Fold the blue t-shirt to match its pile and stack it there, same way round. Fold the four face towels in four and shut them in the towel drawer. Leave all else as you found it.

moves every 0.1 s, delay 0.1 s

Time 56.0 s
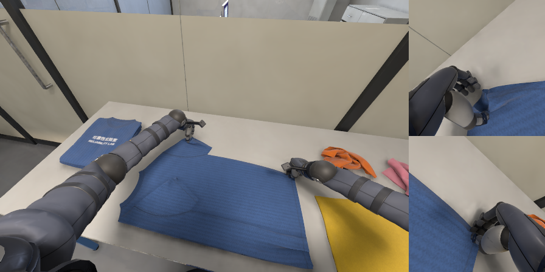C545 R597661349500600500520500598000t515545621i521558626m504556625r488551622l472553609e627585257 L482655404499600497480497402048t515485624i521422625m504421625r487421622l472419610e434600314 E512545

L499506497499500500500
L500507499
L501506499
L501506499
L500507499
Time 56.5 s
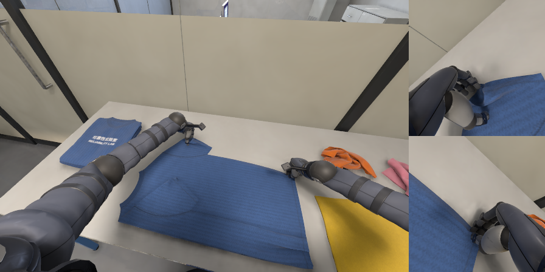C545 R597661349500600500520500598000t515545621i521557626m504556625r488551622l472553609e627585257 L482658401499600495480495402048t515485624i521422625m504421625r487421622l472419610e433600313 E512545

L499507499
L500506499
L501504502
L501502504
L501502505
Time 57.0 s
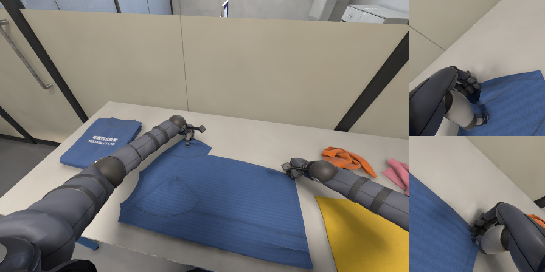C545 R597661349500600500520500598000t515545621i521558626m504556625r488551622l472553609e627585258 L482661401499600495480495402048t515485624i521422625m504421625r487421622l472419610e434601313 E512545

L501502506
L501502507
L501502507i499497500
L501502506
L502502506
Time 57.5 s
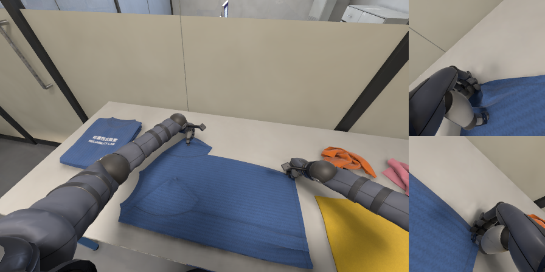C545 R597661349500600500520500598000t515545621i521558626m504556625r488551622l472553609e627585258 L482661404499600495480495402047t515485624i521424625m504421625r487421622l472419610e437599315 E512545

L502501506i500495501
L501501506
L500502504501500500500i501495501
L501502501503500499500i501498500
L500502499504500499500
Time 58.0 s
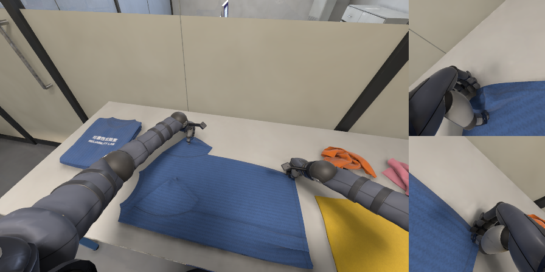C545 R597661349500600500520500598000t515545621i521557626m504556625r488551622l472553609e627585257 L483661407499600496480496402049t515485624i520420626m504421625r487421622l472419610e440598316 E512545

L500502499504500499500
L500502500503500500500i500501500
Li500502500
L500502500500500500500
hold
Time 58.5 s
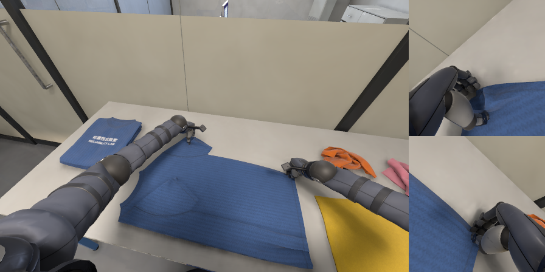C545 R597661349500600500520500598000t515545621i521558626m504556625r488551622l472553609e627585258 L483661407500600502480502402049t515485624i521421626m504421625r487421622l472419610e437600314 E512545

Lt500497501i500503500m500503500r500502500l500502500
Lt500494500m500502500r500506500l500506500
L499503499t500497500i500504500m500503500r500503500l500501500
L499503499t501493499i500505499r500506500l501506500
L499503498t502482497i500510498m500506499
Lt503471492i499515497m500509498r500505500l500506499
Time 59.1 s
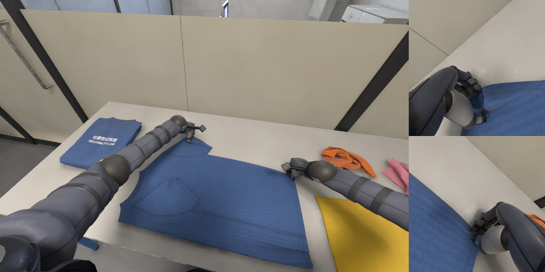C545 R597661349500600500520500598000t515545621i521558626m504556625r488551622l472553609e627585258 L483661407500600502480502402041t515481624i521426625m504424625r487426622l472423610e437600314 E512545

L500502498t503471490i499515496m500510497r500504500l500504500
L500501499t501481493i500512497m500509498r500506500l500505500
L500500499t500494499i500507499r500506500l500506500
L499500498t500497500m500504500r500506500l500506500
L499500498t500497500m500504500r500505500l500505500
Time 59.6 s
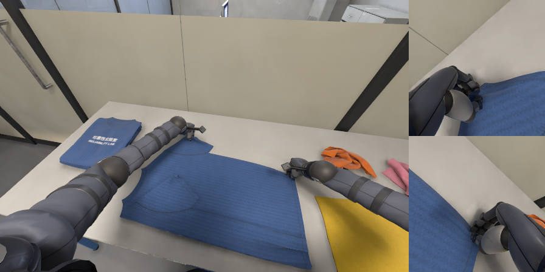C545 R597661349500600500520500598000t515545621i521557626m504556625r488551622l472553609e627585257 L483662405500600502480502402002t517455618i521439623m504436623r487435622l473433609e436601313 E512545

L499501498t500498500r500504500l500504500
L500501498t500495499i500508498m500504500r500503500l500503500
L500501497t500493498i500509498m500504500r500502500l500503500
Lt501489496i500511497m500505499r500502500
L500501498t501485493i499513495m500506498r500503500l500502500
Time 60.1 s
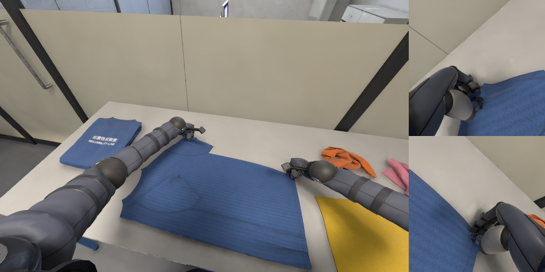C545 R597661349500600500520500598000t515545621i521557626m504556625r488551622l472553609e627585257 L482662404500600502480502402001t517456620i521440624m504440624r487441622l472439609e434602312 E512545

L500501498t502484493i499514495m501506498l500502500
L499501497t502483492i499516495m501506498r500502500l500502500
L499501497r500502500l500502500
Lt502482491i499518493m500508497r500502500l500502500
L499502497t502481491i499518493r500502500l500502500
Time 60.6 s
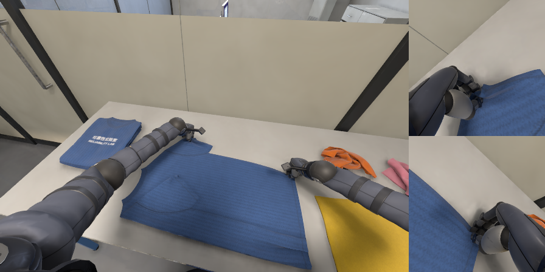C545 R597661349500600500520500598000t515545621i521557626m504556625r488551622l472553609e627585257 L482661403500600502480502402000t516454620i521440625m504441624r487444622l472442609e433602312 E512545

Lm500509497r500502500l500502500
Li499519493l500502500
Lt503481490m501510496r500502500l500502500
Li497520492
Ll500501500
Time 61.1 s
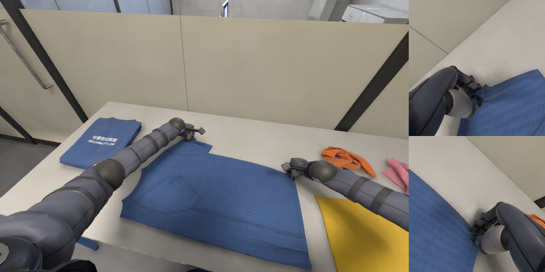C545 R597661349500600500520500598000t515545621i521557626m504556625r488551622l472553609e627585257 L482661403501600502480502402000t516453620i524441626m504441625r487447622l472446609e433603312 E512545

Lm500511496
hold
Lr500501500
Lt504481490i499520492
hold
Ll500501500
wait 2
Lt503480490
hold
Li497520492
hold
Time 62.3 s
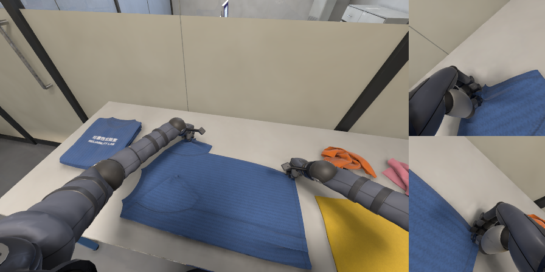C545 R597661349500600500520500598000t515545621i521557626m504556625r488551622l472553609e627585257 L482661403501600502480502402000t515453621i523441626m504442626r487449622l472447609e433603312 E512545

Lm501511495r500501500
Li499521491
Lt505480489
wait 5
R500500500 L499499498
R500499500 L498494498
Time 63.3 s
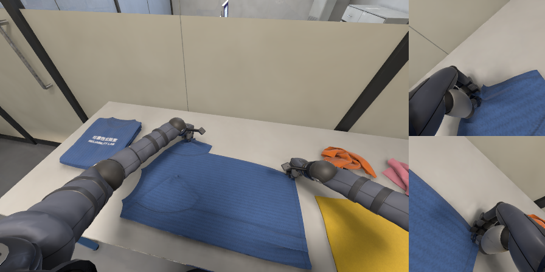C545 R597661349500600500520500598000t515545621i521557626m504556625r488551622l472553609e627585257 L482661403501600502480502402000t513453621i518440626m503442626r487450622l472447609e433603312 E512545

R500496499 L498488497
R500493498 L499482495
R499491497 L498475492l500501500
R499489495 L498470489i502522491
R499489494 L498468487
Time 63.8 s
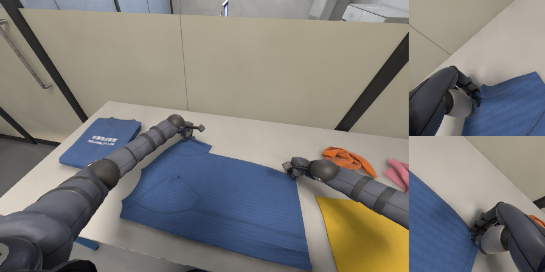C545 R596659348500600500520500598000t515545621i521558626m504556625r488551622l472553609e628583256 L481655400500600501480501402000t512452620i518440626m503441627r487450622l472448609e428602310 E512545

R498489493 L498465485i501523491m501512494e482492499
R498489491 L499463481e481491499
R499489488 L500459478t500490495i499533489r500501500
R499490488 L497468476
R498492489 L496470476l500501500
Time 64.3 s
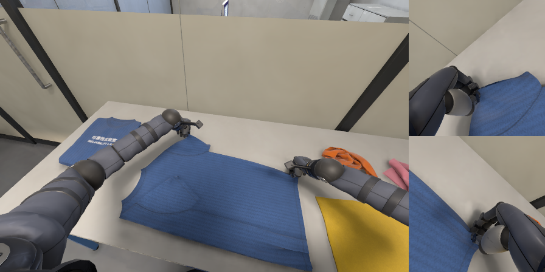C545 R596654345500600500520500598000t515545621i521558626m504556625r488551622l472553609e630581253 L479644392500600500481500402000t517443616i517436628m504451622r487450622l472448609e420600308 E512545

R498495491 L494484476499500500500t502488493
R497496493 L494489478r500501500
R497496492 L494490477r500498500l500498500
R498496490 L494489474
R498496489 L494490473
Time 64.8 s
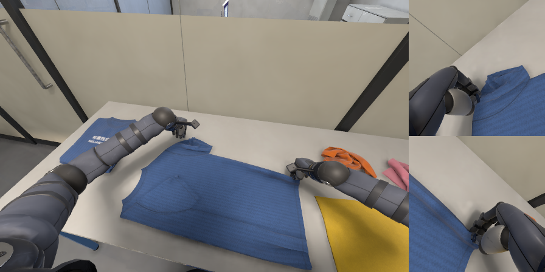C545 R594651340500600500520500598000t515545621i521558626m504556625r488551622l472553609e632579250 L477633380500600501481501402000t516444617i516439627m504452622r487451622l472449609e410599304 E512545

R498496489 L494492473t502491495i504523492m500501500
R498497490 L494495474t501499499i504518494m500499501
R497498490 L494496474t499507502i503513497m500497502
R497500489 L494498473t498514504i501507499m500495503
R498500489 L494500472e484496489
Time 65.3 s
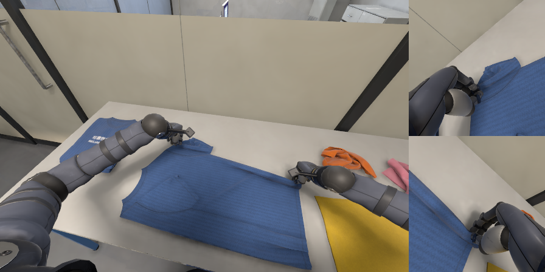C545 R593649335500600500520500598000t515545621i521558626m504556625r488551622l472553609e633578247 L473629365500600501481501402000t517447618i521441627m504451623r487449622l472447609e401598298 E512545

R498500489 L493502473
R498501490 L493504473t500499499i499504498m500501499
R497501490 L494504474t499505502i500502500m500503501
R498501490 L494505474m500502501
R497502490 L494507473
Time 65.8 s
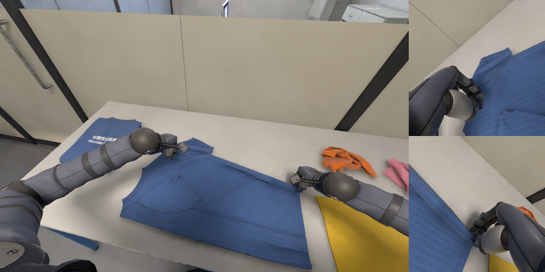C545 R592649329500600500520500598000t515545621i521558626m504556625r488551622l472553609e635578243 L470630350500600501481501402000t515458621i521447626m504448625r487449622l472447609e393596291 E512545

R497502490 L494508474499500500500t500501501i500502500
R498503490 L494511475t500499501
R499504490 L494513476
R498505491 L495516477t500497500
R498506492 L496518479t500496501i500501500
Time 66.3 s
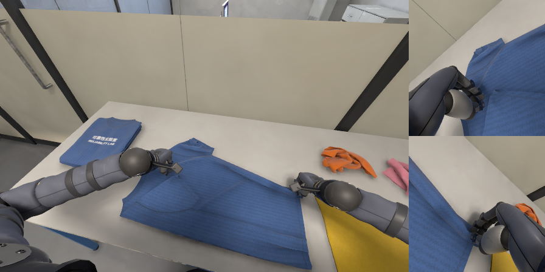C545 R591651324500600500520500598000t515545621i521558626m504556625r488551622l472553609e635578240 L467635336500600501480501402000t515462624i521449626m504449626r487449622l472447609e386595282 E512545

R498507494 L496518483
R499504497 L498511492t501494498i499505498m500502499
Lt502489496i499507497m500503498
Lt502486494i499509497m500504498
R500500500
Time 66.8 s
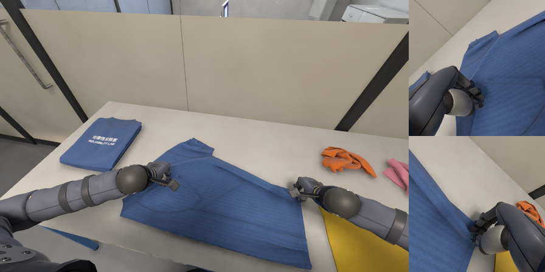C545 R590653321500600500520500598000t515545621i521558626m504556625r488551622l472553609e636578239 L465642329500600500480501402000t514458624i521449626m504450625r487449622l472447609e383595277 E512545

Lt501496499i500504499m500501500
Lt501499499i500502499
Lt501499499m501500500
Lt501498499
hold
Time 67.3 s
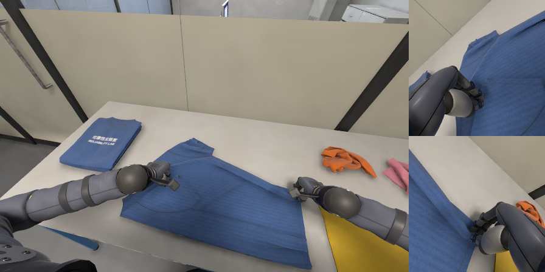C545 R590653321500600500520500598000t515545621i521558626m504556625r488551622l472553609e635578239 L465642329500600500480500402000t514460624i521451625m504450625r487449622l472447609e383595278 E512545

Lt501496498
L500500500
L501500504500501500500
L503500509t501496499i500499500
L505500515500502500500t501498499i501493502m499498500r500498500l500498500
L506500519500503500500t501502500i500497500m499495500r500495500l500495500
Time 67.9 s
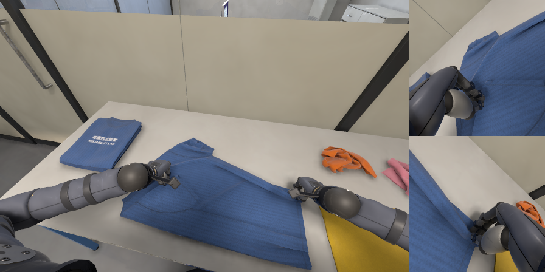C545 R590653321500600500520500598000t515545621i521558626m504556625r488551622l472553609e635578239 L466642331500600500480500402000t514461624i521452625m505450625r487449622l472447609e384596278 E512545

L507500524500504500500t500507500i501488501m499491500r500493499l499492500
L508500528500505500500t500505500i501491501m500494500r500495500l500495500
L508500530500505500500t500507500i500489500m500492500r500492500l500493500
L509500529500505500500t501504500m500495500r500495500l501495500
L509500529500505500500t501506500i499493499m500493500r500493500l501493500
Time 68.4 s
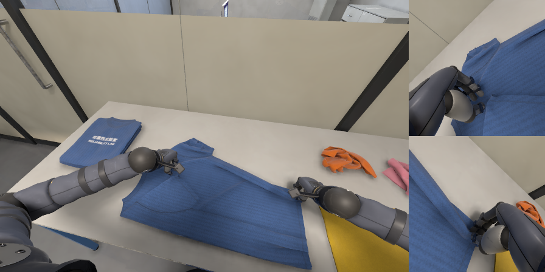C545 R590653321500600500520500598000t515545621i521558626m504556625r488551622l472553609e635578239 L470642345500600500472500404011t514467623i522441626m504441625r487441622l472439609e390599285 E512545

L509500529500505500500t501504501
L509500529500505500500t500505501i500495500m500495501r500494500l500495500
L509500529500505500500t500505501i500496500m500495500r500495500l500495500
L509501529500505500500t500505500i500495500m500495500r500495500l500495500
L509501529500505500500t500503500i500497500
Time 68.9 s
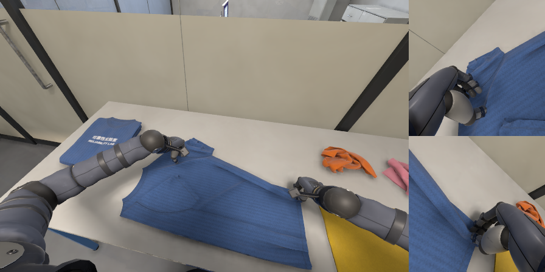C545 R590653321500600500520500598000t515545621i521558626m504556625r488551622l472553609e635578239 L475643361500600499462499407027t515474624i521432626m504432625r487431621l473430609e398600294 E512545

L510501529500505500500t500504500i500496500m500496500r500496500l500496500
L510502529500505500500t500504500i500496500m500496500r500496500l500496500
L509504529500506500500t500504500i500496500m500496500r500496500l500496500e519495518
L509505528499506501500t500504500i500496500m500497500r500497500l500496500
L509507528499506501500t500503500i500497500m500497500r500497500
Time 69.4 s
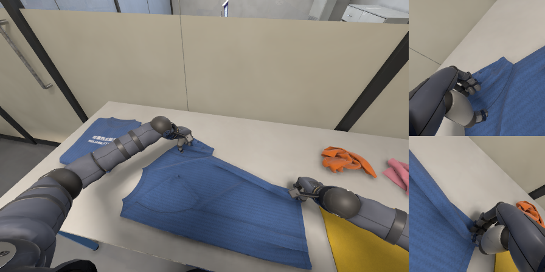C545 R590653321500600500520500598000t515545621i521558626m504556625r488551622l472553609e635578239 L480644377499600498453497412039t515480624i521426626m504426625r487425622l473423609e409599303 E512545

L510509527500506501500t500504500i500496500m500496500r500496500l500496500
L509512526500505501500
L508514524500504500500t500503500i500497500m500497500r500497500l500497500
L505516518500502500500
L503516511500501500500
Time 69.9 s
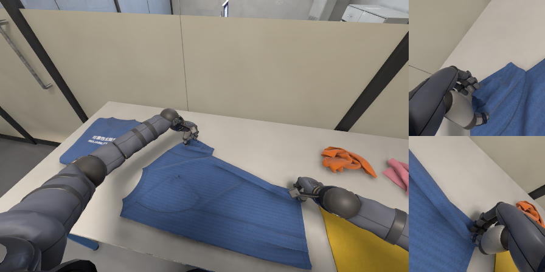C545 R590653321500600500520500598000t515545621i521558626m504556625r488551622l472553609e635578239 L485650392497600496444495417049t514485624i521421626m504421625r487420622l473418610e423598312 E512545

L501513506
L500509503
L500505500
hold
L500500500
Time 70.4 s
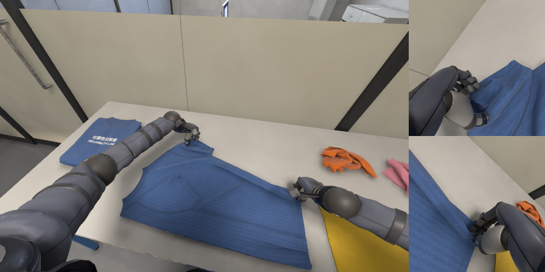C545 R590653321500600500520500598000t515545621i521558626m504556625r488551622l472553609e635578239 L486656395497600496443495418051t514486624i521420626m504420625r487419622l473417610e428599313 E512545

hold
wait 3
L500502500
L500504500
L500505499
L499505499
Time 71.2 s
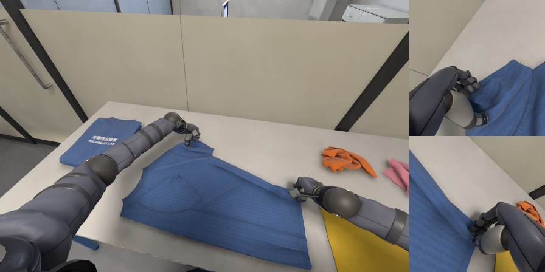C545 R590653321500600500520500598000t515545621i521558626m504556625r488551622l472553609e635578239 L486658395497600496443495418051t514486624i521420626m504420625r487419622l473417610e428599313 E512545

L499506499
L500506500
L500505500
L500504500
L501503502
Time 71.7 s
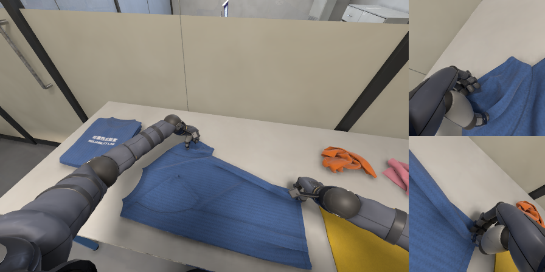C545 R590653321500600500520500598000t515545621i521558626m504556625r488551622l472553609e635578239 L485660395497600496443495418051t514486624i521420626m504420625r487419622l473417610e429600312 E512545

L501502504
L501502505
L501501506
L500501507
L500501507i500498500m501499500
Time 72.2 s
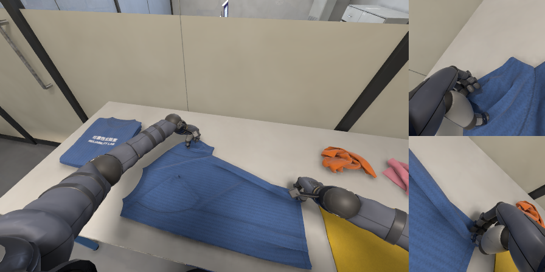C545 R590653321500600500520500598000t515545621i521558626m504556625r488551622l472553609e635578239 L486661398497600496443495418050t514486624i521421625m504420625r487419622l473417610e431599314 E512545

L500502506
L500502506m500498500
L500501506i499498500m500498501
L501501507
L501502507
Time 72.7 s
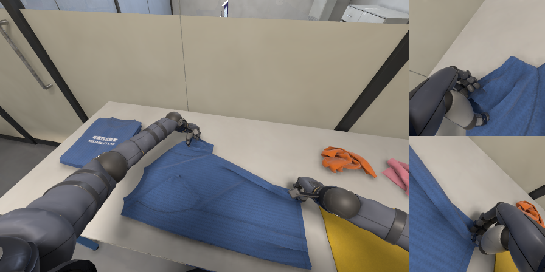C545 R590653321500600500520500598000t515545621i521558626m504556625r488551622l472553609e635578239 L486661401497600496443495418051t514486624i521420625m504420625r487419622l473417610e435598315 E512545

L501502506i500498500
L500502503502500499500
L499502501503500498500m499496500
L499502500503500498500
L499502500503500498500
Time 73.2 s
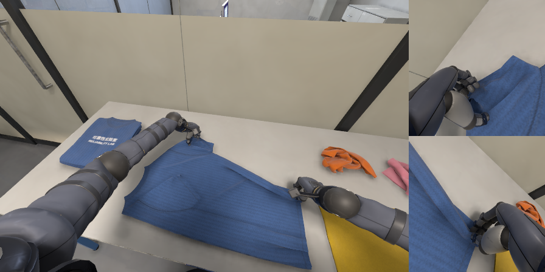C545 R590653321500600500520500598000t515545621i521558626m504556625r488551622l472553609e635578239 L487661403499600499443499418051t514486624i521419625m504420625r487419622l473417610e436598316 E512545

L499502500m499497501
Lt501501500
Li500500501
Li500501500m500499500
hold
Li501501500m501500500
Lt500498500i501503500m500503500r500502500l500502500
Lt500492500i500504500m500502500r500505500l500505500
